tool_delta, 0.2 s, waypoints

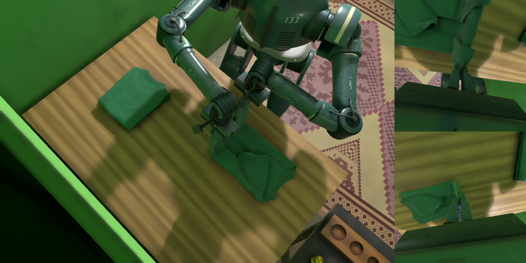R 89 1109 502, -6 100 7, -72 -9 69, 6. L 200 1109 618, -7 100 7, -71 -10 70, 6. Base. Camera 1304, 3 91 41, 100 -3 0

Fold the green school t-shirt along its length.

R500487489500500500501 L500486494499500500501 B500499500
